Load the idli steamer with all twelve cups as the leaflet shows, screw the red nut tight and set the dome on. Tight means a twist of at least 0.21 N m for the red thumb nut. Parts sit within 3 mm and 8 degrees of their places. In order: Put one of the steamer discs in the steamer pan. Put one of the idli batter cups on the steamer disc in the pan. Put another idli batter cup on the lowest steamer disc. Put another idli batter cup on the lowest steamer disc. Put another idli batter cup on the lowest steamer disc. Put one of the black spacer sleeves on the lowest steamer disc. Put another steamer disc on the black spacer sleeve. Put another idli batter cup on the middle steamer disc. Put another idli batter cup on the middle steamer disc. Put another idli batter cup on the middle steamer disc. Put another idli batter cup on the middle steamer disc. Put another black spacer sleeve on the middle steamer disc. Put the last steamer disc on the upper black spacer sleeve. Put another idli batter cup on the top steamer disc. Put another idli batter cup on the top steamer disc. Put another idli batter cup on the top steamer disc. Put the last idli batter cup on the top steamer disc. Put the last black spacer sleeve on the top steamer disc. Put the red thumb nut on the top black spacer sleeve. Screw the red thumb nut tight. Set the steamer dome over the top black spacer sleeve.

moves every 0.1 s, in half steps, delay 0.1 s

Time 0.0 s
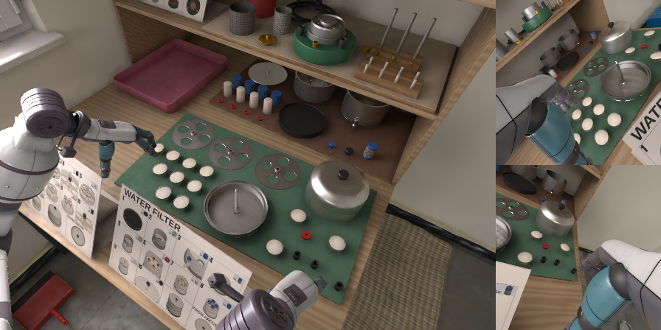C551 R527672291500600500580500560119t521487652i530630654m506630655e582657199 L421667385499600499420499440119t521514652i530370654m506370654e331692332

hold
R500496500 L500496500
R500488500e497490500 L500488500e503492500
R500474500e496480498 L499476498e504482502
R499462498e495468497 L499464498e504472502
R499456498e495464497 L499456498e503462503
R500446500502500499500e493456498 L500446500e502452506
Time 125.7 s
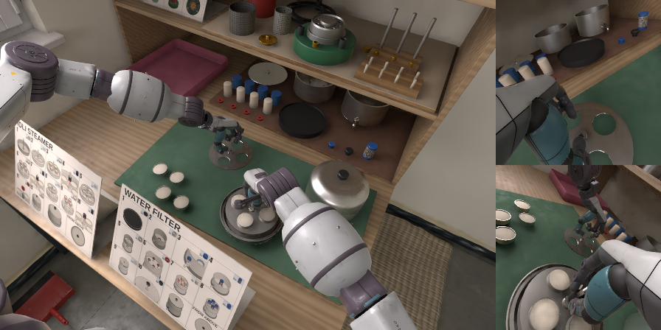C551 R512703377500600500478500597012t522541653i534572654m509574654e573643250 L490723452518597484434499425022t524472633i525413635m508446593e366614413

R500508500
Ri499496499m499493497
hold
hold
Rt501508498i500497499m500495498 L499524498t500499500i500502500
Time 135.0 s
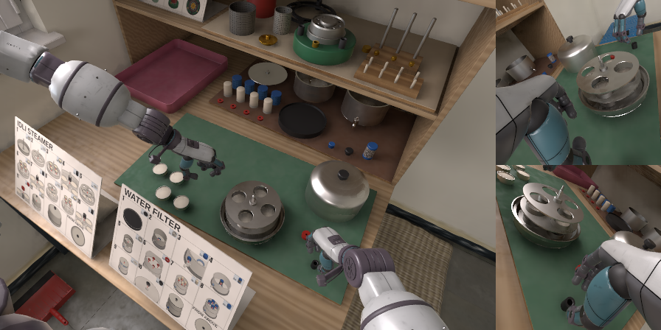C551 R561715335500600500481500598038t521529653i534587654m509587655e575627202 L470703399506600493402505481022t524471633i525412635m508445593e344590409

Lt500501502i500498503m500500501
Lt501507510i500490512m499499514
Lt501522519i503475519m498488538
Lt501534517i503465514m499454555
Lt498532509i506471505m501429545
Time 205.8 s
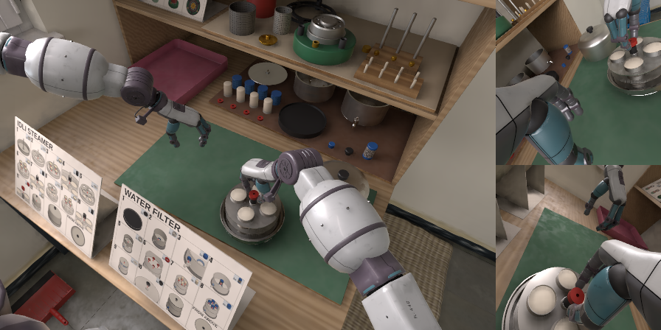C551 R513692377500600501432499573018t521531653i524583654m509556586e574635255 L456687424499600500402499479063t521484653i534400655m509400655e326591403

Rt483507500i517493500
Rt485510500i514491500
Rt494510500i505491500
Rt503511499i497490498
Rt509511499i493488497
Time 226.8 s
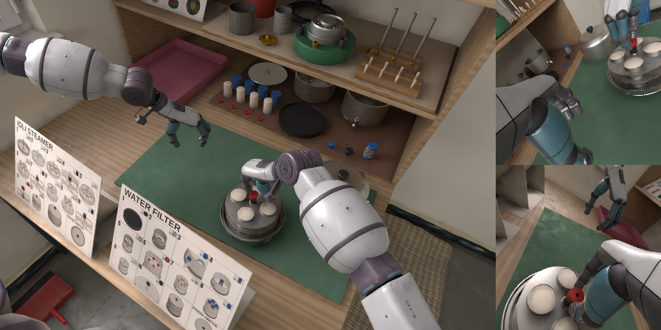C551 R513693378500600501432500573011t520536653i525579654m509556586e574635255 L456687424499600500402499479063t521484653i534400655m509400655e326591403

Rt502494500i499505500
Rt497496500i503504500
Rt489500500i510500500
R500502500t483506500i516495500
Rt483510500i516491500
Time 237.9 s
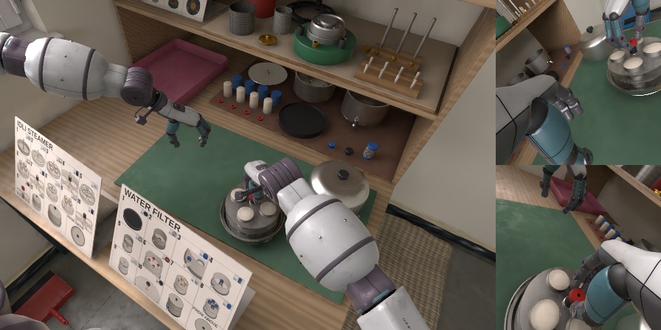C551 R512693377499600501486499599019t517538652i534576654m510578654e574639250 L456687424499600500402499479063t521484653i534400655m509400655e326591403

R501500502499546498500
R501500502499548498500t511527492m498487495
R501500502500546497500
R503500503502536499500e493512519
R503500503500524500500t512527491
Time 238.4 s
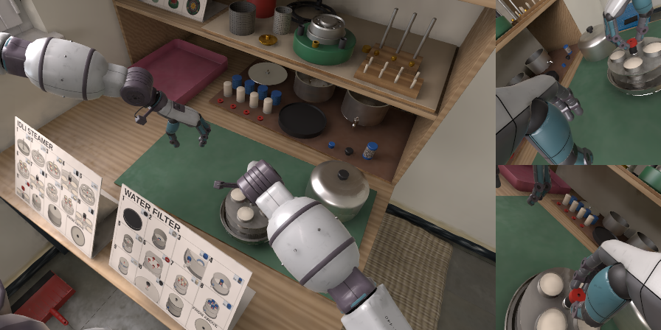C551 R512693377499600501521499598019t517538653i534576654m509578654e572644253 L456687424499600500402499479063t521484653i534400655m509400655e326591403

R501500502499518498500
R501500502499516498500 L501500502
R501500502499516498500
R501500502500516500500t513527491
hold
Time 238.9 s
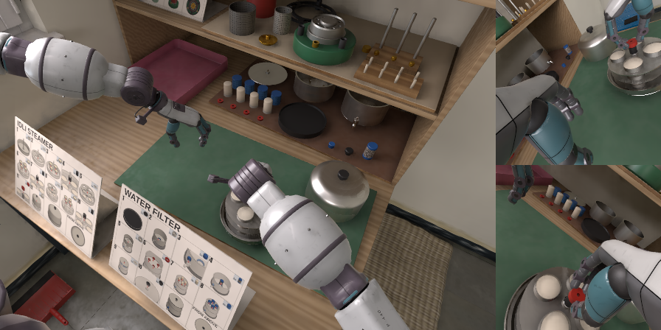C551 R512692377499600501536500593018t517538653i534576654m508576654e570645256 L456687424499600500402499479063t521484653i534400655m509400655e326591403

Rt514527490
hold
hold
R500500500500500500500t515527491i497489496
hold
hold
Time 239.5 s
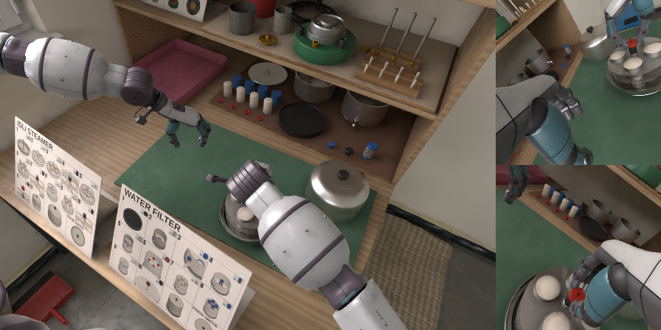C551 R512693376499600501538499593017t523539653i534576654m508576654e570646256 L456687424499600500402499479063t521484653i534400655m509400655e326591403

R501500502
R500500500500500500500t508525491i497488496
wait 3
Rt505518495i498492498m500492497
Rt502505499i499498499m500497499
Rt500499500i500501500m500501500
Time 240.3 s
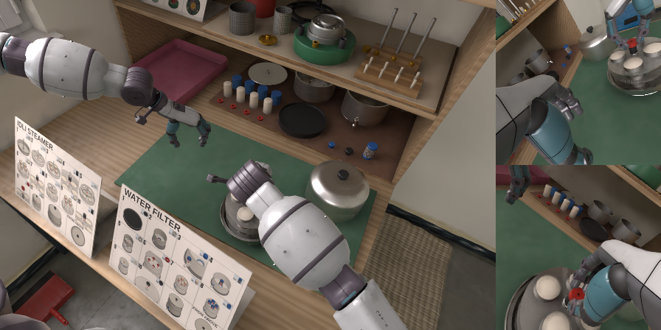C551 R512692376499600501537499593018t523538653i534577654m508577654e570646256 L456687424499600500402499479063t521484653i534400655m509400655e326591403

hold
Rt501499500
Ri500501500m500501500
Rt501497500i500503500m500503500
Rt500493500i499508500m500508500
Rt499489500i500513500m501514500
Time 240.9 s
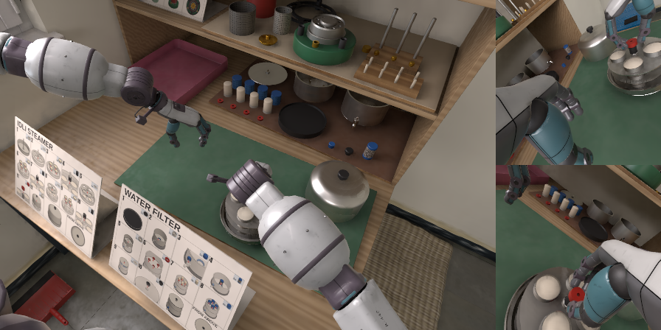C551 R512692376499600501538499593025t524535653i535580654m508580654e570646256 L456687424499600500402499479063t521484653i534400655m509400655e326591403

Rt498491500i499510500m501510500
Rt498495500i500504500m501505500
hold
hold
hold
R505484503499502498500t500498500i500503500m500502500
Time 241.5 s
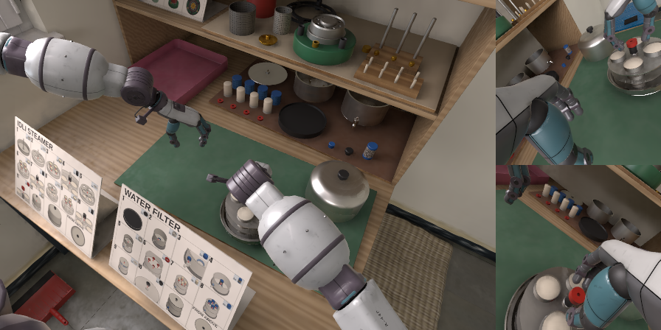C551 R512693376499600501538499593045t521525653i534590654m509591654e570646256 L456687424499600500402499479063t521484653i534400655m509400655e326591403

R515470508t500497500
R551468519
R589480527500496500500
R611484531500494500500e519464473
R614486531500492500500
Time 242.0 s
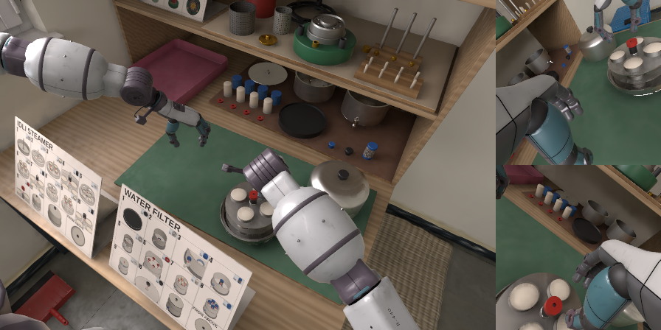C551 R525687381500600501537500593050t521523653i534593654m509593654e572642255 L456687424499600500402499479063t521484653i534400655m509400655e326591403

R612486533500492500500
R612488533500494500500
R611490534500494500500
R611490534502494499500e506478500
R611492534502492499500e505478506
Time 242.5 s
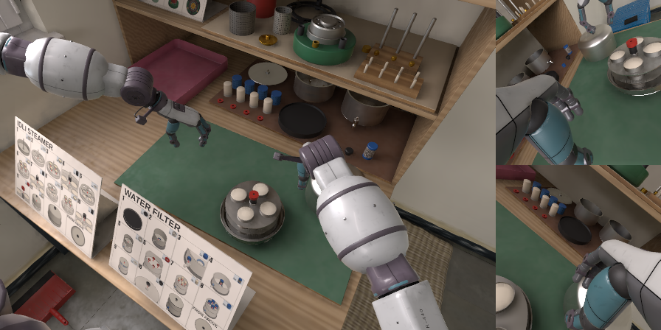C551 R557684390500600499530501595050t521523653i534593654m509593654e575634253 L456687424499600500402499479063t521484653i534400655m509400655e326591403

R612492533502492499500e503482513
R610500532502494499500e499490520
R607500532502494499500
R587510525
R562520518502496499500
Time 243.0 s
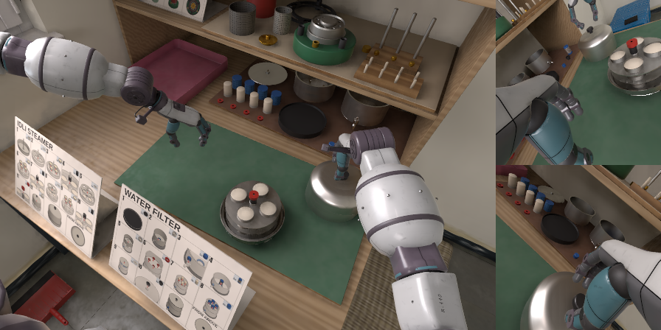C551 R584684398500600499524501597050t521522653i534593654m509593654e575631258 L456687424499600500402499479063t521484653i534400655m509400655e326591403

R532516510
hold
R500500500
hold
hold
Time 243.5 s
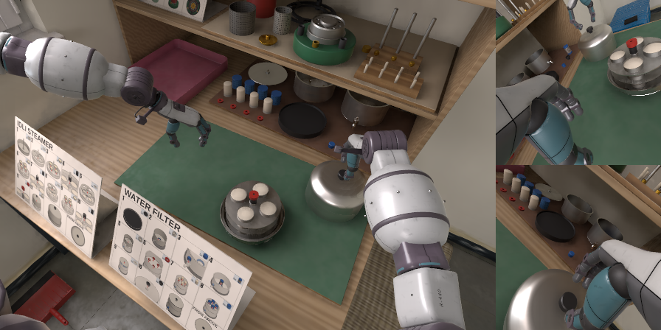C551 R588685399500600500523500597050t521522653i534593654m509593654e574632260 L456687424499600500402499479063t521484653i534400655m509400655e326591403

hold
hold
R498500501
R498500501
hold
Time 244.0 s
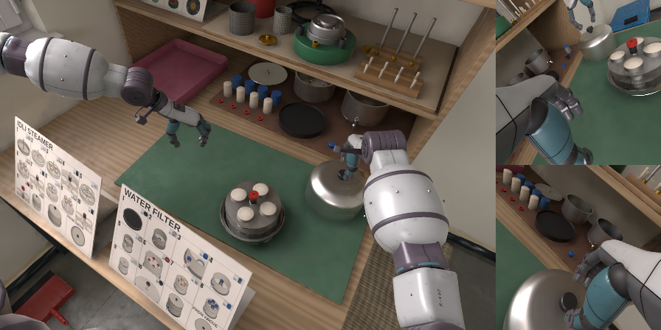C551 R588686399501600500523500597050t521522653i534593654m509593654e574632260 L456687424499600500402499479063t521484653i534400655m509400655e326591403

hold
R497512497t500504500i500497500m500497500
R492524494500498500500t500506500i500496500m500496500
R493532495
R499530498t500504500i500496500m500496500
R500528500t500503500i500496500m500496500
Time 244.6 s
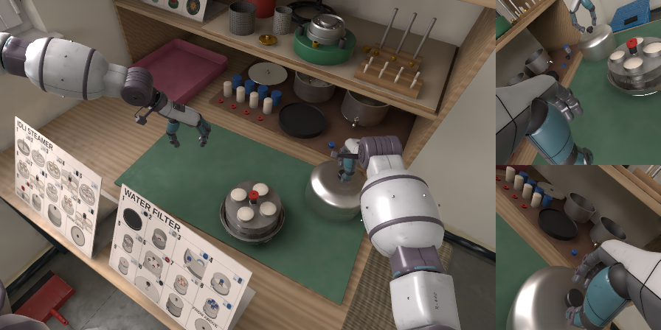C551 R587690398501600500522500598041t521528653i534589654m509589654e574634259 L456687424499600500402499479063t521484653i534400655m509400655e326591403

R500524500t500503500m500496500
Rt500503500i500496500m500496500
R500504500t500503500m500496500
Rt500503500i500497500m500496500
Rt500499500i500497500m500496500
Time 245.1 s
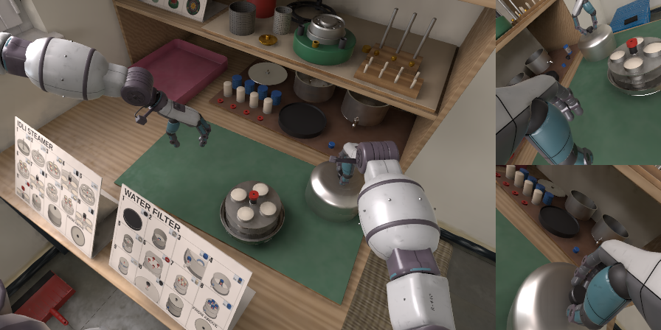C551 R587694398501600500522500598032t522531653i534584654m509583654e573636259 L456687424499600500402499479063t521484653i534400655m509400655e326591403

Ri500497500m500496500
Ri500497500m500501500
Ri500496500
hold
Rt500509499i499498500m500495499
R500498500t501515497i498495498m500492498
R500486500t501512497i499496498m500494498
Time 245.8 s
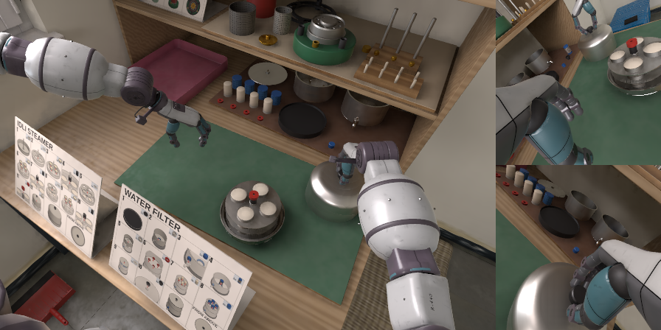C551 R587694399501600500522500598028t521532653i534580655m509581654e573636259 L456687424499600500402499479063t521484653i534400655m509400655e326591403

R500468500t501512497i499494498m500494498e507480499
R500430500501496502500t501514496i499493498m499492497e511466498
R496398498500492500500t501517496i499491498m499491497e513458500
R481386493500488500500t501519495i499490497m499490496e512456495
R458396488500488500500t502522494i498489497m500489496e511460491
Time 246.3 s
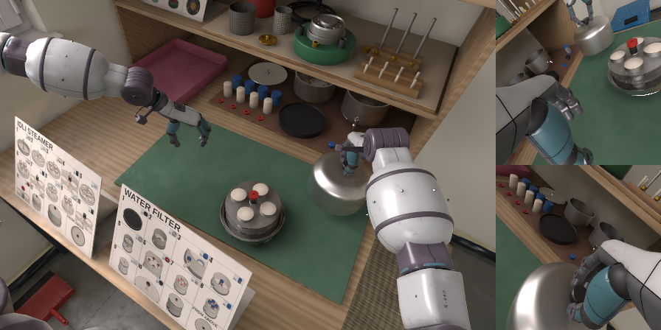C551 R587679398501600500519499598026t522534653i534580654m508580654e575631259 L456687424499600500402499479063t521484653i534400655m509400655e326591403

R436418481498488501500t502523493e510470484
R415436475498488501500t502524493i498488497m500487496e508480482
R403452470498488501500e507486481
R397456470500488500500e506488482
R395466469498488501500e504492486
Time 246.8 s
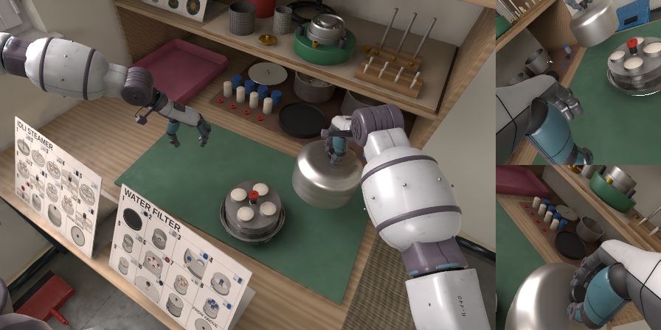C551 R567661393501600501508499600026t521534653i534579654m509580655e577624254 L456687424499600500402499479063t521484653i534400655m509400655e326591403

R395472469498488501500e502492490
R393476471498488501500e502494496
R392478469498488501500e500496500
R390480468498488501500e501498504
R392478469500488503500e499496508
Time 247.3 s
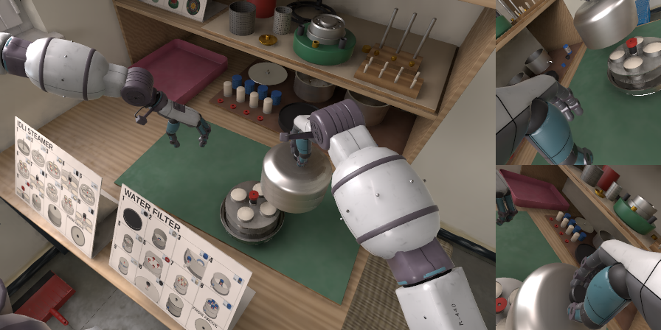C551 R540655385501600501498499600026t521534653i534579654m509580655e578622252 L456687424499600500402499479063t521484653i534400655m509400655e326591403

R390486468498488501500e499502511
R395488469498488501500e497500518
R413502475498488501500e496506517
R440510483498492501500e496508511
R468508490e498504507
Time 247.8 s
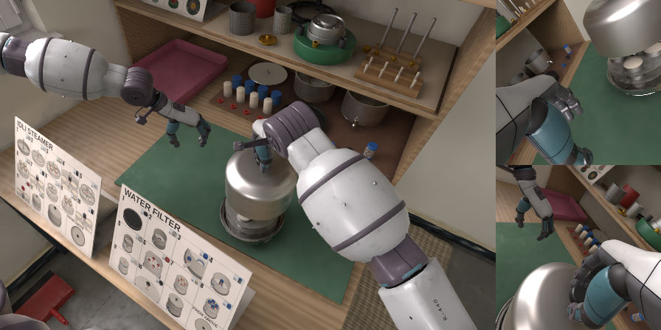C551 R515653377501600501487499599026t521534653i534579654m509580655e577622255 L456687424499600500402499479063t521484653i534400655m509400655e326591403

R489504496m499487494
hold
hold
hold
hold
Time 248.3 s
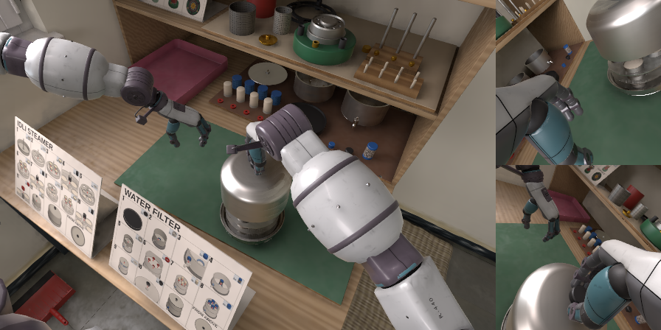C551 R512654377500600500487500599025t521534653i534579654m508580654e577623256 L456687424499600500402499479063t521484653i534400655m509400655e326591403

hold
R499496498
hold
hold
hold
R500516503
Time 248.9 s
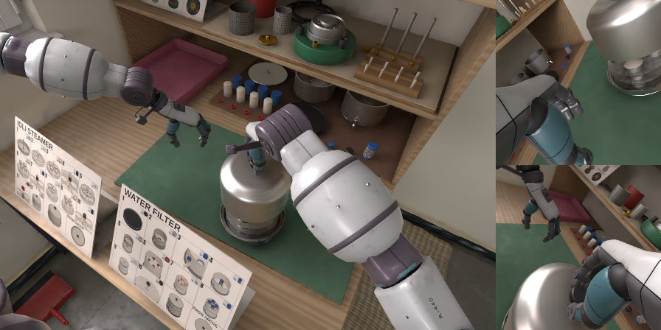C551 R512654377500600500487500599025t521534653i534579654m508580654e577623256 L456687424499600500402499479063t521484653i534400655m509400655e326591403

R501538507
R501562507501498502500
R502574506
R501582504
R500580503e492534491
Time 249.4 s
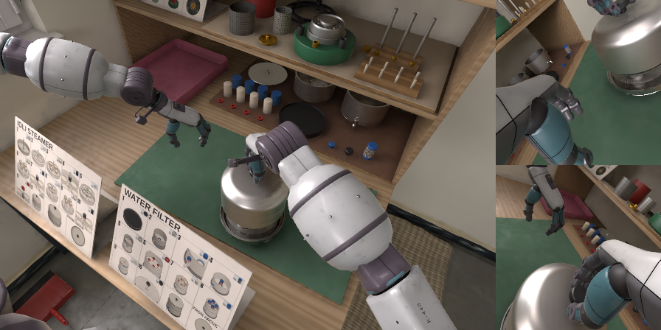C551 R512670378500600500486500599025t521534653i534579654m508580654e575631254 L456687424499600500402499479063t521484653i534400655m509400655e326591403

R498568501e495526491
R500550500e495520491
R500526500e498512494
R500506500
hold
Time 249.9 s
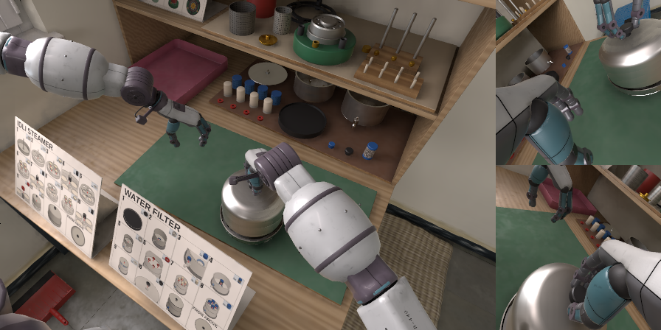C551 R512681379500600501486499599025t521534653i534579654m508580654e574636253 L456687424499600500402499479063t521484653i534400655m509400655e326591403

hold
hold
hold
R500498500498500501500
R500502497
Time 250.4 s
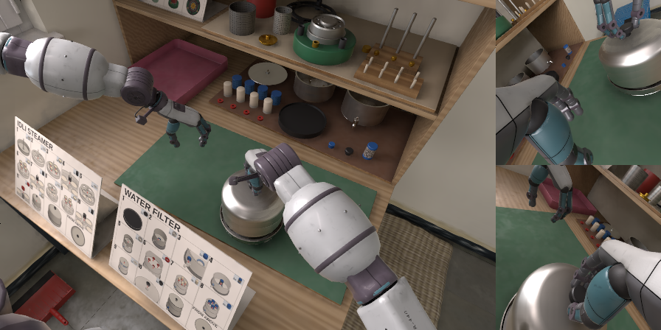C551 R512682378500600500486500599025t521534653i534579654m508580654e574636253 L456687424499600500402499479063t521484653i534400655m509400655e326591403

R500504497
R499506498
R500506500
R500508500
R500508500
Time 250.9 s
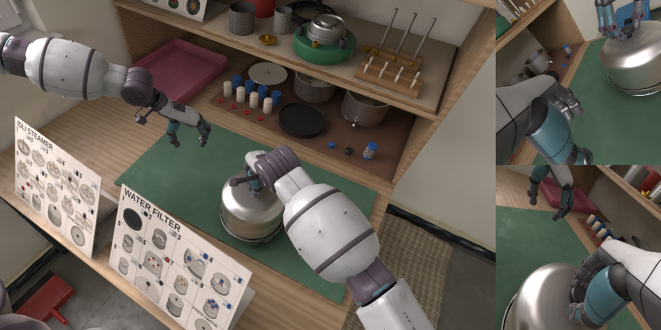C551 R512683378499600500486500599025t521534653i534579654m508580654e574636253 L456687424499600500402499479063t521484653i534400655m509400655e326591403

R499508498t501524493m500487494
R499506498
R499506498
R500506500
R500498500
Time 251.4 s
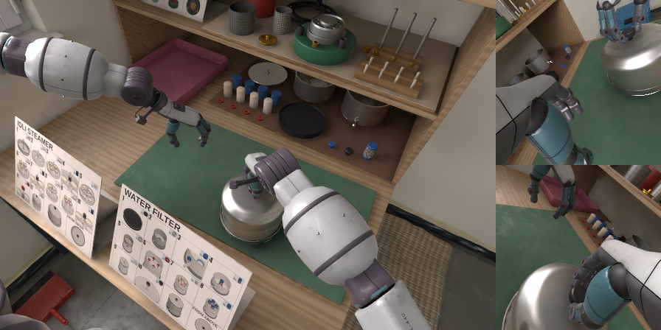C551 R512686378499600500486500599025t521533653i534578654m509579654e574638252 L456687424499600500402499479063t521484653i534400655m509400655e326591403

hold
R500496503
hold
hold
hold
Rt501521494i499491497m499489496
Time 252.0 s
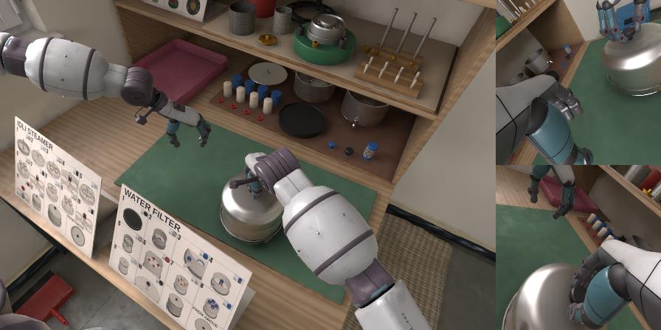C551 R512685378499600500486500599026t521533653i534579654m509579654e574637252 L456687424499600500402499479063t521484653i534400655m509400655e326591403

R500502500t500509498i500496499m500495498
Rt500499500i500501500m501500500
Rm500501500
hold
Rt500501500i500501500m500501500
Rt500499500i500503500m500503500
R500498503t500496499i500508500m500507500
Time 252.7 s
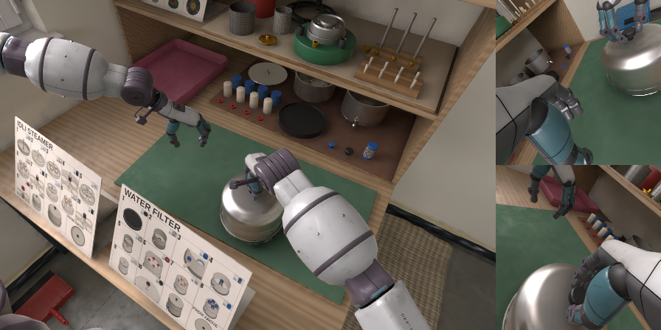C551 R512685378499600500486500599031t521529653i534580654m509581654e574638252 L456687424499600500402499479063t521484653i534400655m509400655e326591403

R500484500t500492499i500511500m500510500
R503466497t500488499i500512500m500512500
R521450479t500488500i500512500m500512500
R540444458i500510500m500510500
R560454438t500497501
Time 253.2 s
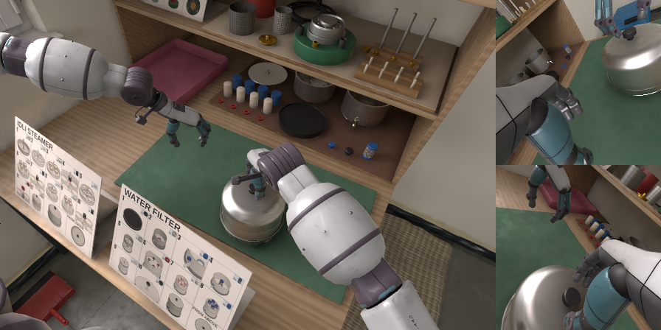C551 R516676374500600500486500599062t521515653i534598654m509598654e576633248 L456687425499600500402499479063t521484653i534400655m509400655e326591403

R571470429e517462406
R575482425e512462400
R574484426e506464400
R560488438e502470416
R545494454
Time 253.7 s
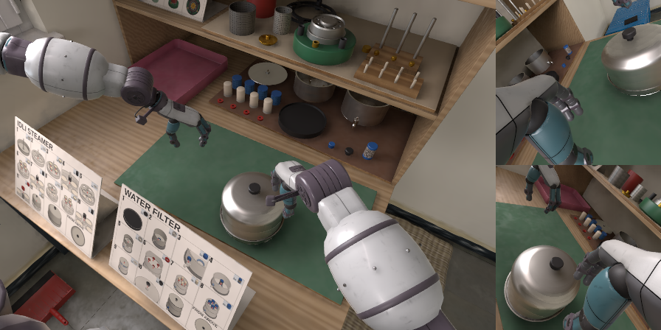C551 R534671356500600501486499599065t521515653i534600654m509601654e579624223 L456687424499600500402499479063t521484653i534400655m509400655e326591403

R524498476
hold
R502500499
R500500500
hold
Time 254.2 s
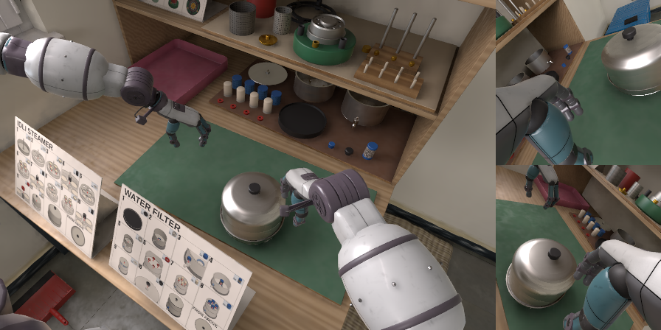C551 R537670353499600500486500599065t521515653i534600654m509601654e579622218 L456687424499600500402499479063t521484653i534400655m509400655e326591403

hold
hold
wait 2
R502500499
R502500499
hold
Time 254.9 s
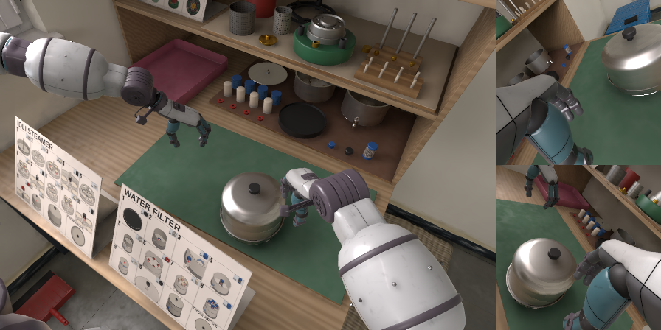C551 R538670352500600500486500599065t521515653i534600654m509601654e579622219 L456687424499600500402499479063t521484653i534400655m509400655e326591403

hold
hold
hold
hold
hold
